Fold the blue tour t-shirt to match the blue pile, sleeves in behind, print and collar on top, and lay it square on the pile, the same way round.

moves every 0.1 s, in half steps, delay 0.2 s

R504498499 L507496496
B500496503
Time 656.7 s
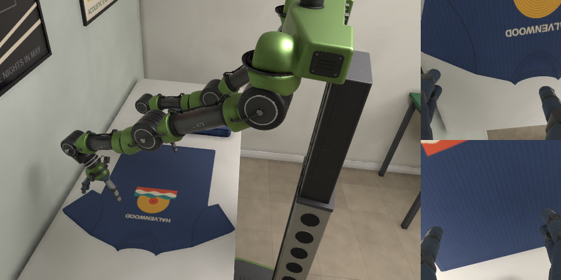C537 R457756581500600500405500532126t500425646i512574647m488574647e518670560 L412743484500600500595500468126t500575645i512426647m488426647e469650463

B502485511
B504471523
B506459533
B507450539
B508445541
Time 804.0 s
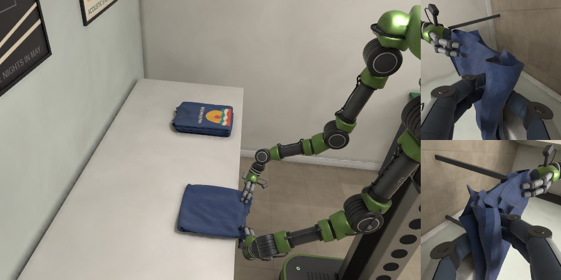C537 R557794532464540416520415451007t500491647i512511648m488517648e653711556 L553794483480540590471585456007t500511647i512490648m488485649e642710442

Rt500526486i500481490m500479491 Lt500496498i500506498
Rt500534479i500474485m500472487 Lt500485493i500511494m500513495
Rt500531480 Lt500474486i500519489m500521490
R500500502 Lt500467480i500526485m500527486
R500500502
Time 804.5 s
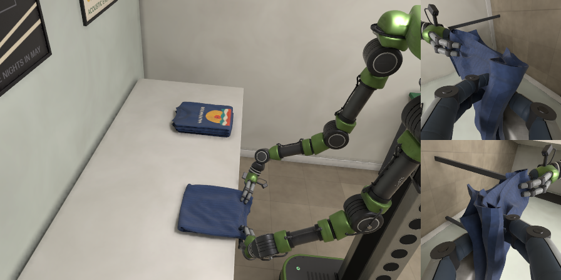C537 R557794531464540415519414452003t500493645i512510648m488515647e653711556 L553793483481540590471585456005t500512646i512493648m488486647e642710442

Lt500469481
hold
R502498500502500498500 L500498500499500496500
R502494500502498491500 L502494500498502490500
R504488499503496483500 L502486502496504482500
R502482500501494473500 L504480501495504473500
R504474499500494467500 L502472502493506467500
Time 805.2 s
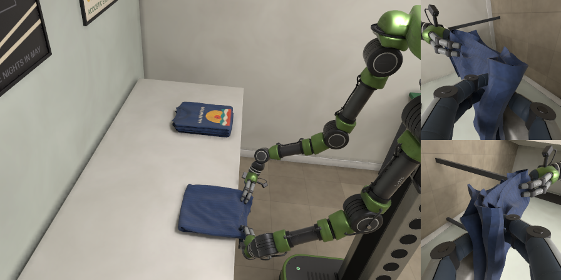C537 R558793531466541415517414452002t500493645i512510648m488515647e653711556 L553793483482541590473586456004t500511645i512493647m488487647e642710442

R502468498499496465500 L502466500495506464500
R502460498497496466500 L502460500497504464500
R502452498495496466500 L502452500499502464500
R500442500491498467500 L500444500503502465500
R498436500484498471500 L496436501510502467500
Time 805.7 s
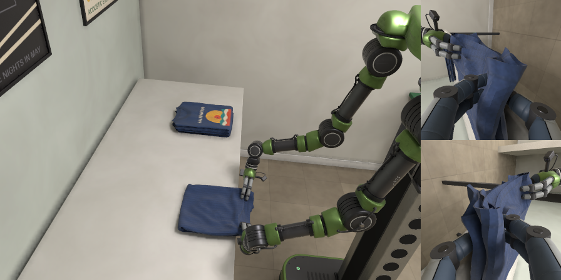C537 R558787531479547414499412453002t500493645i512510648m488514647e648710556 L553787483496546588493588453004t500511645i512492648m488488646e636709442

R495432503476498474500 L494432499519502472500m500524488
R492432502471498477500 L492432500524502475500
R492432502468498482500 L492434500528502476500
R492436502466498484500 L491436498530502478500
R492440502467500486500 L491438498531500480500
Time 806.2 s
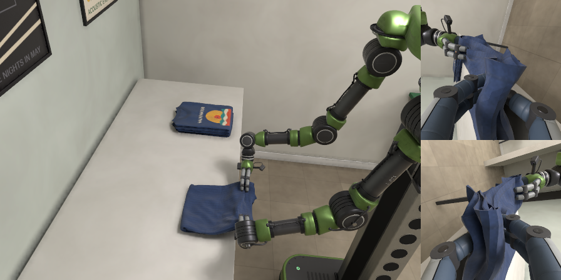C537 R557774531489537408481408465002t500493645i512510648m488514647e640707559 L552774484506537593513592462003t500511645i512492648m488488646e629707442

R493444504467500486500 L492442500531500480500
R494448501465502487500 L494448499531498482500
R494454501465504489500 L494456501533496481500
R496460501465506489500 L496462499533494483500
R496466501465508491500 L496466499533492483500
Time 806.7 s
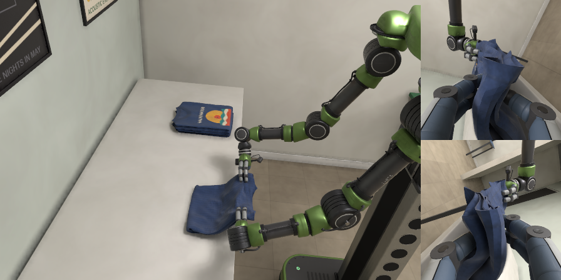C537 R555761531491515401471405488002t500493645i512510648m488514647e633704562 L550761484510514598527595483003t500510645i512492648m488488647e621703439

R496470501465510491500 L496468499531490484500
R496472501465510491500 L498472500531490484500
R496472501465512491500 L498472500531488484500i500528484
R498474500465512491500 L498474500531488484500
R500474500467512488500 L498474500529488484500
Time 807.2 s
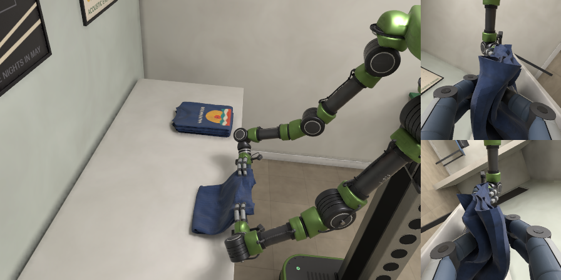C537 R554754531485490402464408514002t500493645i512511648m488514647e628702566 L549754484504490599539592508002t500509644i512491648m488488647e615700437

R500472500469512488500 L498472500529486482500
R500472498469514486500 L498472502527486480500
R500468498470514484500 L500470502526486478500t500472483
R500464498472514481500 L500464502524486477500
R500458500475514478500 L500458502519486474500
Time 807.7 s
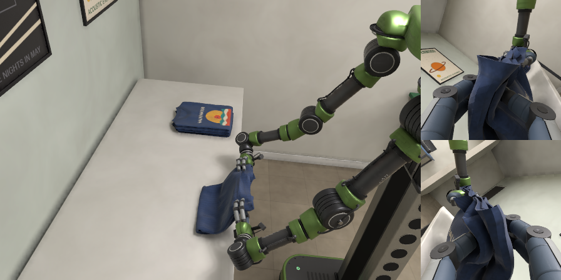C537 R552748531474470408459418539002t500494645i512511648m488514647e627700567 L547748484491469595548582531002t500509644i512491648m488488647e612699435

R500454500479516476500 L500454500515484473500
R502452500482516473500 L502452502513484471500
R504452499482518473500 L504452499512482469500
R504454497482518473500 L504452501512482469500
R502456498482520473500 L502454502512482469500
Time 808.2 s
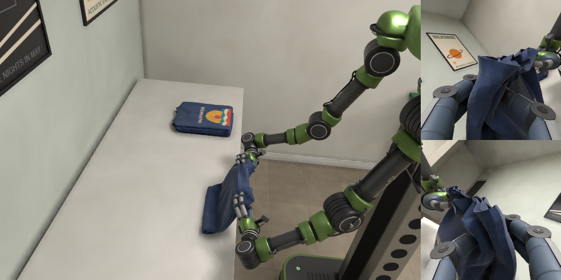C537 R551739531458462418451433556002t500494645i512511648m488514647e636705564 L546739484474462589559567546002t500509644i512491648m488488647e623704437

R502456498484520473500 L502456502513482471500
R502454500482518473500 L502456500513482471500
R504454499482516473500 L504456499513482471500
R504454499480514473500 L504454499514484469500
R504454499478514474500 L504454501514486469500
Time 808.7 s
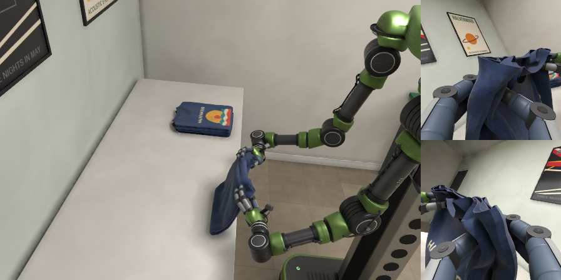C537 R551730531440463429448451570002t500494645i512511648m488515647e651710559 L546730484454463581565548559002t500508643i512491648m488488647e638710439

R506454499480512471500 L504454501514490469500
R508454498482510471500 L508454500512492467500
R510454498485508468500 L510452498510492467500
R514452499489508467500 L514452497505492466500
R518450498493508467500 L518450496499492465500
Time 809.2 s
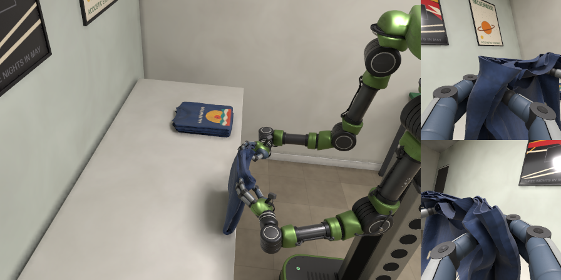C537 R551721531427469440446472580002t500494645i512511648m488515647e662712555 L546721484439469573568527568002t500508643i512491648m488488647e650712441

R522450500495506466500 L522450498497494464500
R524450499497506464500 L524448497495494464500
R524448499499504464500 L524448497495496464500
R524446497497502464500 L524448497495498464500
R524446499497500464500 L524446497497500464500
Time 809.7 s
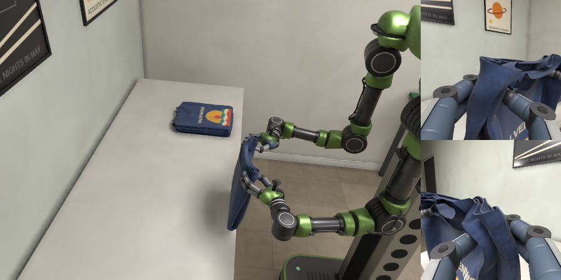C537 R555711531418487444445490583002t500494645i512511648m488515647e672712552 L549711484430487570569510571002t500508643i512491648m488488647e661712443

R524448499495502466500 L524448495497500466500
R524452499497502466500 L524452495498498468500
R522458498496504472500 L522460496498496472500
R520468498498502478500 L520468498498496478500
R514480499499502486500 L514478499499498486500
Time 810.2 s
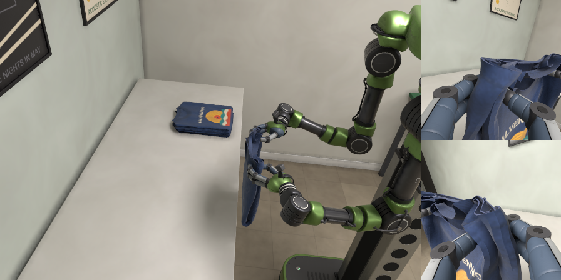C537 R559701530417507445445505584002t500494645i512511648m488515647e677712550 L554701484429507570569494572002t500508643i512491648m488488647e666712443

hold
hold
hold
hold
hold
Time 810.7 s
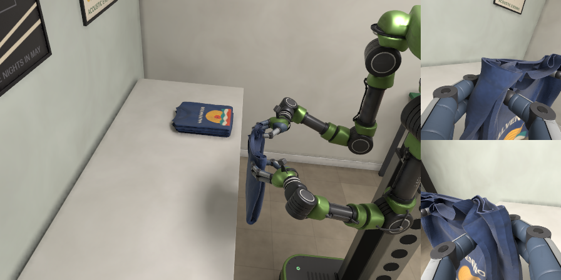C537 R561698530417514446447510584002t500494645i512511648m488515647e678712550 L556697484429514569568489573002t500508643i512491648m488488647e667712443

hold
L502500498
hold
R502500500
hold
hold
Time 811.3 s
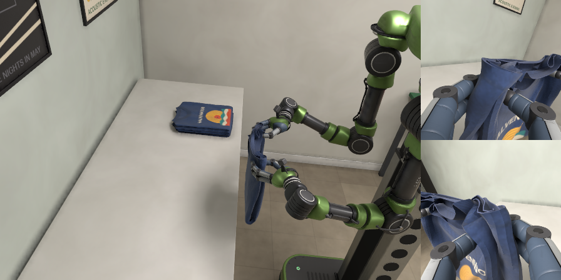C537 R561698530417514446447510584002t500494645i512511648m488515647e678712550 L556697483429514569568489573002t500508643i512491648m488488647e667712443

hold
B501498500
B501494500
B502489500
B502483500
B503476500
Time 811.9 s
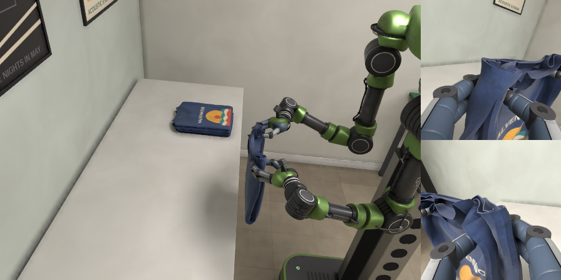C537 R561697531417514446447510584002t500494645i512511648m488515647e678712551 L556697484429514569568489573002t500508643i512491648m488488647e667712444

B504470500
B505465500
B506460499
B506455499
B507451500
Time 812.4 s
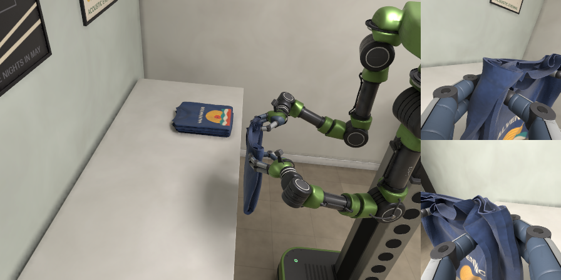C537 R560697545417514446447510584002t500494645i512511648m488515647e677712565 L555698498429513569568489573002t500508643i512491648m488488647e666712458

B507447500
B508443500
B508439499
B509437499
B509434499
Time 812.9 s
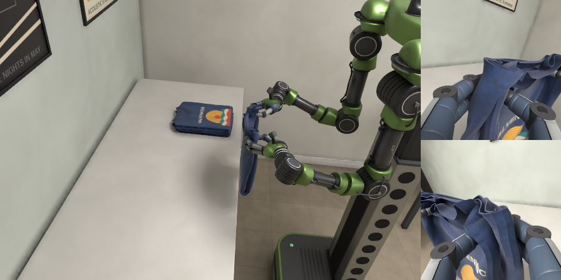C537 R559698572417514446447510584002t500494645i512511648m488515647e676712592 L553698525429513569568489572002t500508643i512491648m488488647e665712486

B510432500
B510430500
B510430500
B510429499
B510429499
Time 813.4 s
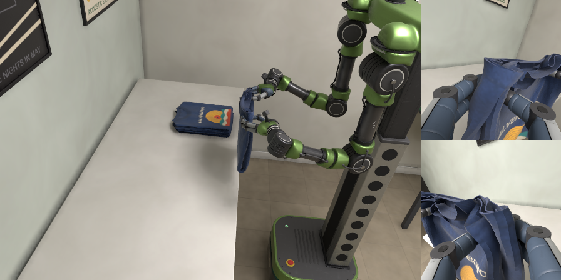C537 R557698609417514446447510584002t500494645i512511648m488515647e674712629 L552698562429513569568489572002t500508643i512491648m488488647e663712522

B510430500
B509431500
B509432499
B509434499
B509438500
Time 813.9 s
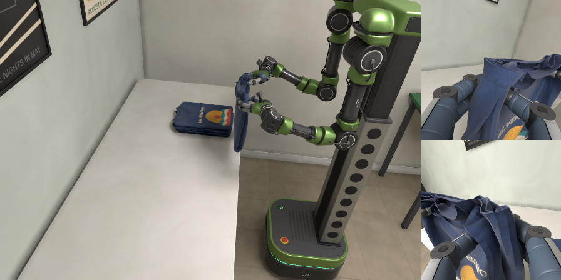C537 R555698648417514446447510584002t500494645i512511648m488515647e672712667 L550698602429514569568489572002t500508643i512491648m488488647e661712561

B508441500
B508444499
B507448499
B507452500
B506457500
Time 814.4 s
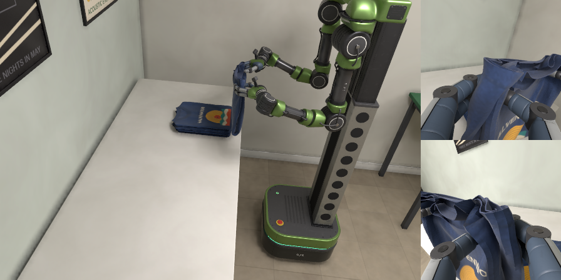C537 R554698682417514446447510584002t500494645i512511648m488515647e671712701 L548698636429514569568489572002t500508643i512491648m488488647e659712594

B506462500
B504467500
B504472500
B503478500
B502484500
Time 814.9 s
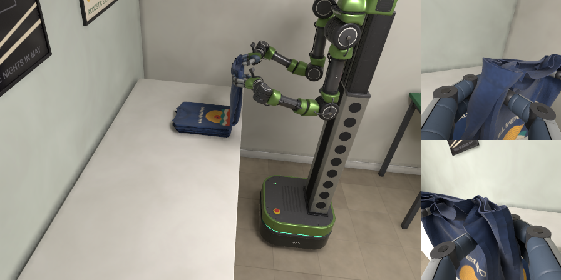C537 R553698706417514446448510584002t500494645i512511648m488515647e670712724 L547698659429514569568489572002t500508643i512491648m488488647e658712617

B501491500
B501496500
hold
hold
hold
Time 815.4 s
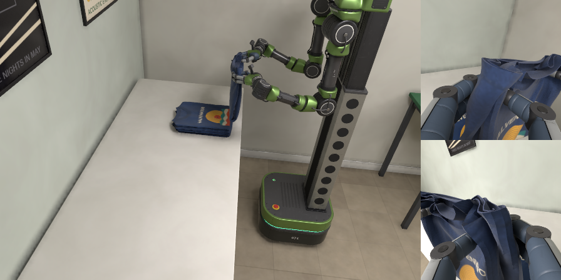C537 R553698713417514446448510584002t500494645i512511648m488515647e670712731 L547697667429514569568489572002t500508643i512491648m488488647e658712625

hold
hold
hold
hold
hold
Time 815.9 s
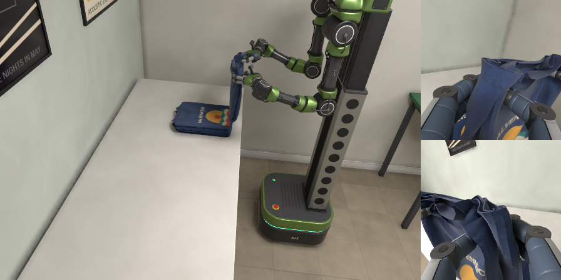C537 R552698713417514447448510585002t500494645i512511648m488515647e670712731 L547698666429514569568489572002t500508643i512491648m488488647e658712625

hold
hold
hold
hold
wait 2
R502508500500500498500 L502508500500500498500
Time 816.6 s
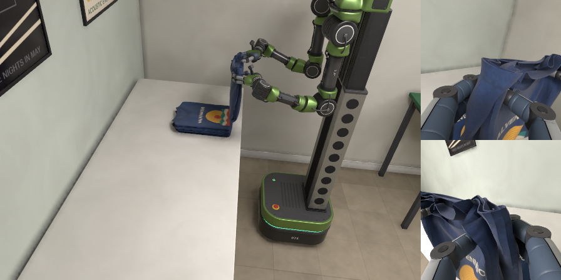C537 R552698713417514447448510585002t500494645i512511648m488515647e670712732 L547698666429514569568489572002t500508643i512491648m488488647e658712625

R500518500499500496500 L502518500499500496500
R498530500498498492500 L500530500498500492500
R495538503498498488500 L498538498500500488500
R489542504497498484500 L494544499499500484500
R483542505496498482500 L488544500498502482500
R475536505498496480500 L480538500498502480500
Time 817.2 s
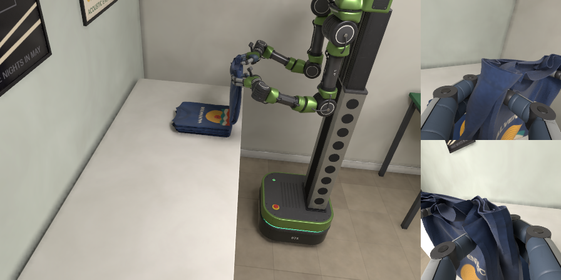C537 R552702713418516446447513584002t500494645i512511648m488515647e669712732 L547702666430517569568487572002t500508643i512491648m488488647e658712625

R468530504498496478500 L472530502498502480500
R462524504498496478500 L464524501498502480500
R458520504498498480500 L460518502500502480500
R456514505496498482500 L456514503500504480500
R456512507496498482500 L456512503500504480500
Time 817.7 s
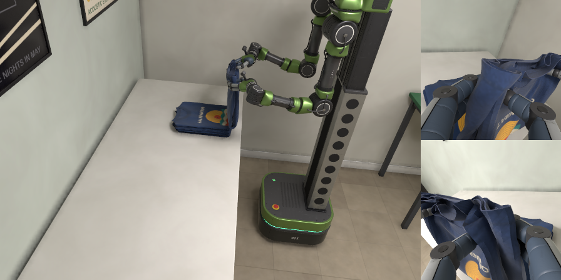C537 R546710713422527443447523582002t500494645i512511648m488515647e662712734 L542710667434527570567478571002t500508643i512491648m488488647e652712624

R456512507496498480500 L456514503498502480500
R456514505498498480500 L456514503498502482500
R456516505498498480500 L456516503500502482500
R456518505498498482500 L456516503500502482500
R456518507496498482500 L456518503500502480500
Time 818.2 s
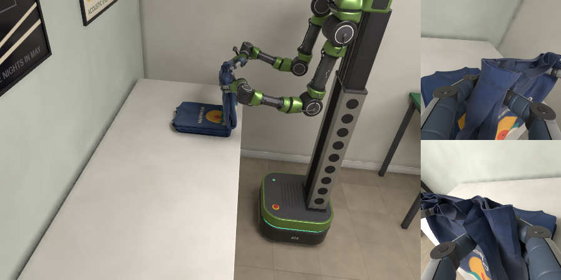C537 R536714714428536440449532580002t500494645i512511648m488514647e650711738 L532714667440536572565469570002t500508643i512491648m488488647e639711623

R456518505496498480500 L456518503498502480500
R456518505496498480500 L458518502498502480500
R458518504498500480500 L458520502500502480500
R458520506498500480500 L458520504500502480500
R460522506498500482500 L458522504500502482500
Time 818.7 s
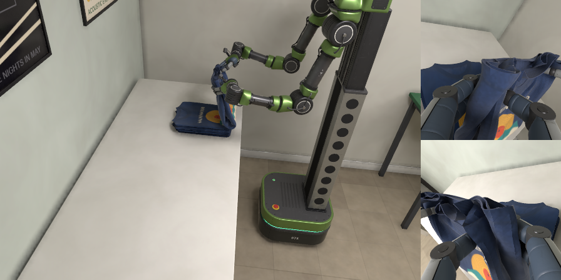C537 R526718715435544438453541578002t500494645i512511648m488514647e638709741 L522718668447544573561460569002t500508643i512491648m488488647e627709622

R460524506496498482500 L460522504498500482500
R460526504496498482500 L462526502498500482500
R462526504496498482500 L462526502498500482500
R464528503498500482500 L464528501498500482500
R466528505498500482500 L466528503498500482500
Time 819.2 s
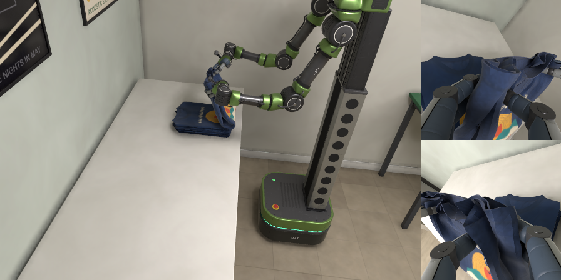C537 R517724716442551436458549577002t500494645i512511648m488514647e626705743 L513724669455551573555452568002t500508643i512491648m488488647e615705622

R470528504499500484500 L470528502499500484500
R476522505500500488500 L478522500500500488500
R484514503500500492500 L485514499500500492500
R492506502 L494506499
L498500498500500498500
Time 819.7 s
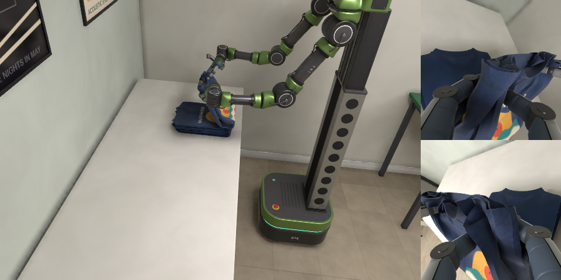C537 R510730717449556435464555575002t500494645i512511648m488514647e616699746 L505730670462557573550446568001t500508643i512491648m488488647e604700622

L502500500
hold
hold
R502498502
hold
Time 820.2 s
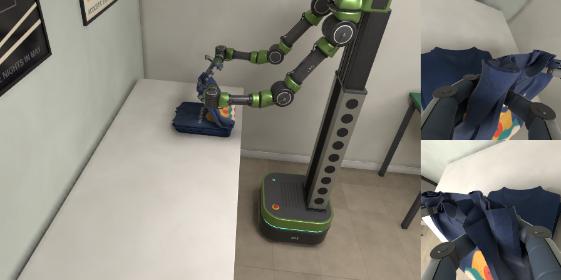C537 R509731717450557435465555576002t500494645i512511648m488514647e614698746 L504732670463557573548445568001t500508643i512491648m488488647e602698622

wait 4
R504498499 L504498499 B501500500
R506498501 L506498499 B502500500
R508498500 L510498498 B503500500
R512498500 L512498498 B504500500
R514498499 L514498497 B505500500
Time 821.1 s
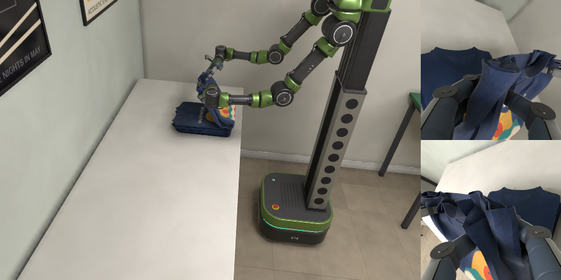C537 R508731717450557435465555576002t500494645i512511648m488514647e614698746 L504731670463557573549445568001t500508643i512491648m488488647e602699622

R516498499 L516498497 B505500500
R518498500 L518498498 B506500500
R522498500 L522498498 B507500500
R524498499 L524498497 B509500500
R524500499 L524498497 B509500500
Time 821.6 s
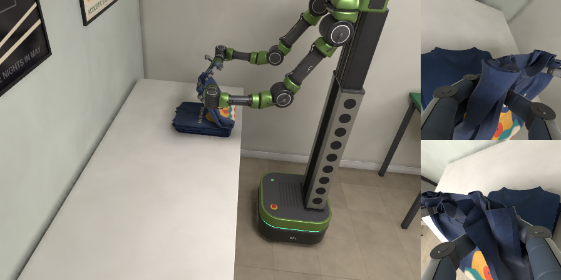C537 R508731717450557435465555576002t500494645i512511648m488514647e614700746 L504732670463557573548445568001t500508643i512491648m488488647e602700622

R526498499 L526498497 B510501500
R528498498 L528498496 B511501500
R532498496 L532498496 B512500500
R532498496 L532498496 B512500500
R535500499 L534498497 B513500500
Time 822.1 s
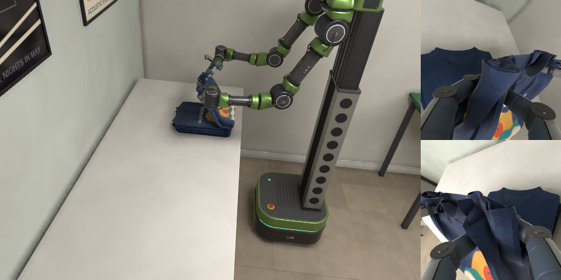C537 R508731717450557435465555576002t500494645i512511648m488514647e614703745 L504731670463557573548445568001t500508643i512491648m488488647e602703622

R536498499 L536496499 B513500500
R538498498 L538498496 B514500500
R540498498 L540498496 B515501500
R542498498 L542498496 B516501500
R542498496 L542500496 B515500500
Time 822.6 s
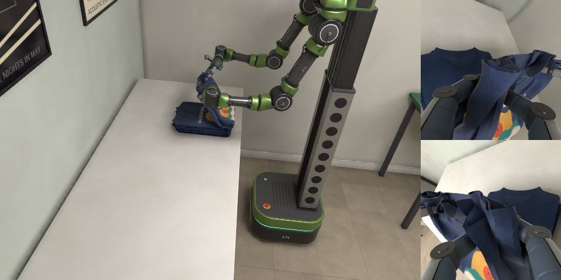C537 R508731717450557435465555576002t500494645i512511648m488514647e613706744 L504731670463557573548445568001t500508643i512491648m488488647e602706623

R542498496 L542500496 B516500500
R544498497 L546498497 B516500500
R545498499 L546498497 B517500500
R544500497 L546498495 B517500500
R544498497 L544498495 B517501500
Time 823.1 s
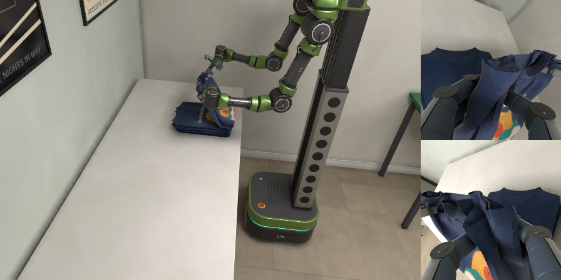C537 R508731717450557435465555576002t500494645i512511648m488514647e613709743 L504732670463557573548445568001t500508643i512491648m488488647e602709624

R546498497 L544498495 B517501500
R548498496 L546498495 B517500500
R548498496 L548498495 B518500500
R546498497 L546498497 B518500500
R546498497 L546500497 B517500500
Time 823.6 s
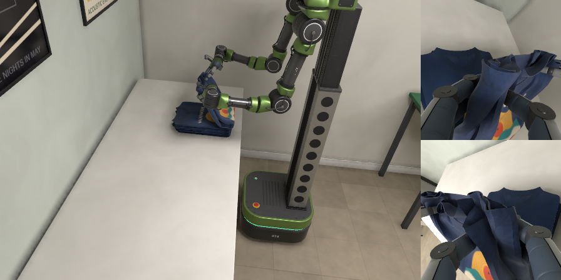C537 R508731717450557435465555576002t500494645i512511648m488514647e613711742 L503731670463557573548445568001t500508643i512491648m488488647e602711625

R544498497 L546500497 B517500500
R546500497 L548498496 B517501500
R546498497 L546498495 B517501500
R544498495 L544498495 B516500500
R544498497 L542498496 B516500500
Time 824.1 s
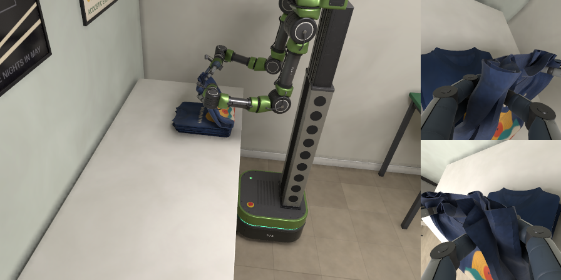C537 R508731717450557435465555576002t500494645i512511648m488514647e612712740 L504731670463557573548445568001t500508643i512491648m488488647e602712627

R542498498 L542498498 B516500500
R542500498 L540498496 B515500500
R538498498 L540500496 B514500500
R538498498 L540498496 B514501500
R538498498 L540498496 B514501500
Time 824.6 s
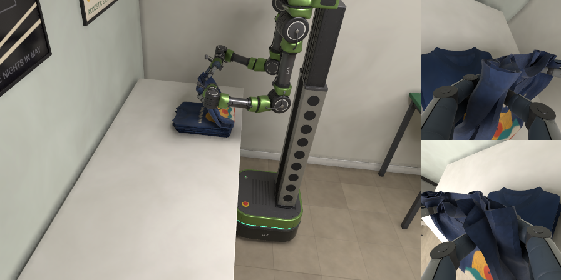C537 R508732717450557435465555576002t500494645i512511648m488514647e611712738 L504732670463557573548445568001t500508643i512491648m488488647e601712628

R536500497 L536498495 B513500500
R534500497 L532500496 B512500500
R532498498 L532498498 B511500500
R531498500 L530498498 B511500500
R528498498 L530498496 B510500500
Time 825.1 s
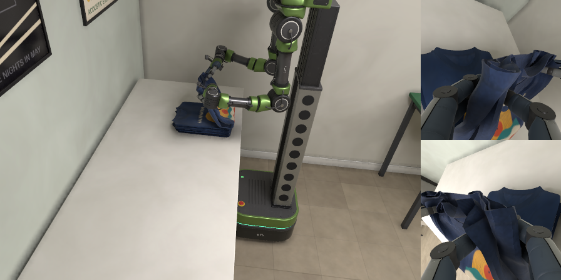C537 R508731717450557435465555576002t500494645i512511648m488514647e611712736 L504731670463557573548445568001t500508643i512491648m488488647e601712630

R526498499 L526498497 B509500500
R524498497 L524500497 B508500500
R522500498 L522498498 B508500500
R520498500 L520498498 B507501500
R516498501 L518498498 B506501500
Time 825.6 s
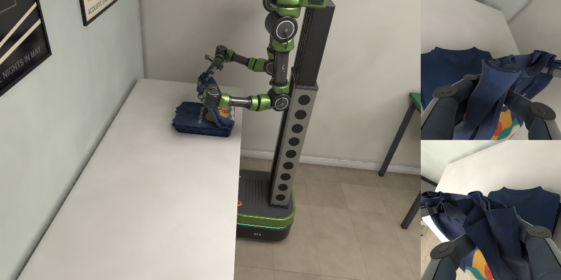C537 R509731717450557435465555576002t500494645i512511648m488514647e610711734 L504731670463557573548445568001t500508643i512491648m488488647e601711631

R514498499 L514498497 B504500500
R512500500 L512498498 B503500500
R510500500 L510498500 B503500500
R508498500 L508498500
L506500499
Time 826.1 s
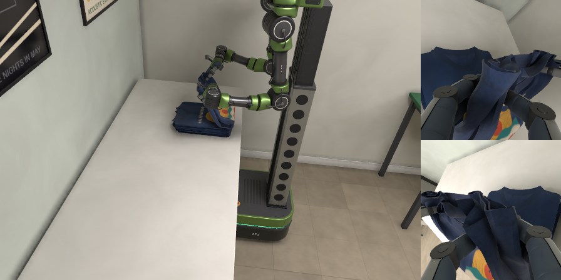C537 R509731717450557435465555576002t500494645i512511648m488514647e610711733 L504731670463557573549445568001t500508643i512491648m488488647e601711632

hold
hold
hold
hold
hold
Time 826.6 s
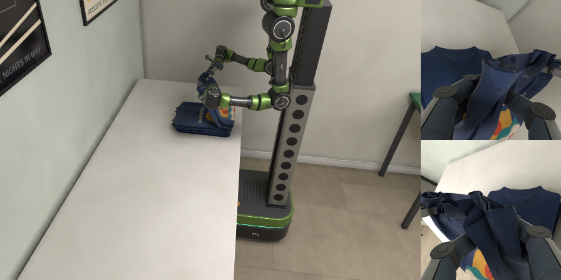C537 R509731717450557435465555576002t500494645i512511648m488514647e610711733 L505731670463557573549445568001t500508643i512491648m488488647e602711632

R496506499500500498500 L496504499500500498500
R487512498499500494500 L487512498499500494500
R479522498498500490500 L479522498500500490500
R471528500498500488500 L471528498500500488500
R469532498499500486500 L467532496499502486500
R467534498499500486500 L467534496499502486500
